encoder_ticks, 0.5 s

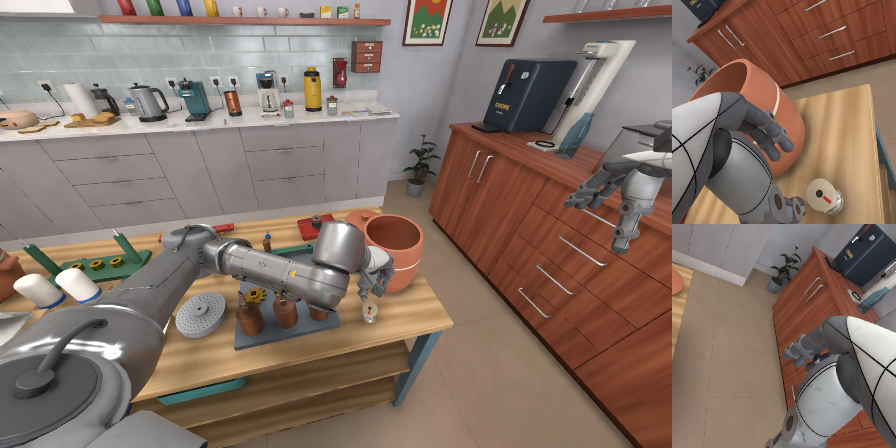R joints 66 76 -28 109 -103 94 -136, 567 -292 372, 0 0 -100, 100 0 0, 104, tips 9 -10 133, 25 112 135, 7 113 135, -11 113 131. L joints 53 44 -64 140 34 -90 70, 498 46 134, 0 0 -100, -90 45 0, 49, tips 13 -18 134, 26 -83 135, 6 -84 135, -11 -44 71. Torso joints 679. Base. Head 18 38. Camera 137 25 610, 75 24 -62, 31 -95 0
2796,2916,1728,3292,873,3116,496,104,9,-10,133,25,112,135,7,113,135,-11,113,131,2657,2550,1315,3644,2435,1027,2848,49,13,-18,134,26,-83,135,6,-84,135,-11,-44,71,679,0,0,2048,2252,2481

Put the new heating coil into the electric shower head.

2796,2916,1728,3292,873,3116,496,104,9,-10,133,25,112,135,7,113,135,-11,113,131,2598,2539,1264,3602,2343,1079,2831,49,13,-18,134,26,-84,135,6,-84,136,-11,-44,71,679,0,0,2048,2252,2481
